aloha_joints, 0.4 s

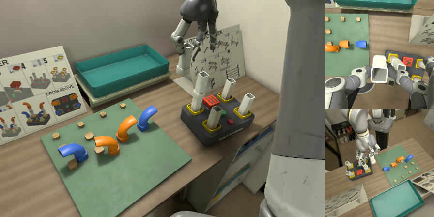R joints -18 22 -2 80 -19 85 33, 637 188 377, 9 11 -99, 73 -69 -1, 27, tips 0 -27 175, 30 98 175, 0 23 177, -30 99 175. Torso joints 843. Camera -29 191 706, 73 6 -69, 16 -98 8
[-0.306, 0.384, -0.040, 1.392, -0.328, 1.487, 0.568, 0.18, 0.000, -0.027, 0.175, 0.030, 0.098, 0.175, 0.000, 0.023, 0.177, -0.030, 0.099, 0.175, 0.843]

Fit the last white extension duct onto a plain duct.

[-0.178, 0.478, -0.085, 1.189, -0.359, 1.637, 0.405, 0.08, 0.000, -0.012, 0.170, 0.030, 0.098, 0.175, 0.000, 0.001, 0.168, -0.030, 0.099, 0.175, 0.843]
